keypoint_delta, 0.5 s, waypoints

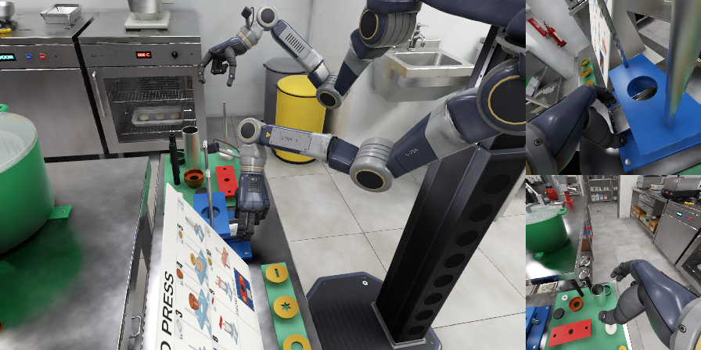R -126 368 983, -17 80 -57, -96 1 29, 72, tips 15 4 124, 24 90 126, 6 91 125, -10 40 67, -22 39 60. L -36 610 621, -19 98 -5, -20 1 98, 67, tips 15 -6 125, 24 -87 125, 6 -87 125, -10 -41 63, -21 -39 58. Base. Camera 643, 2 59 81, 100 -4 0

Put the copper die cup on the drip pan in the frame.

R489541392489521520498527564t500500500m500500500r500500500l501500499 L514479494499498509497500499t500500500i500500500m500500500r500501503l500500501 B500500500
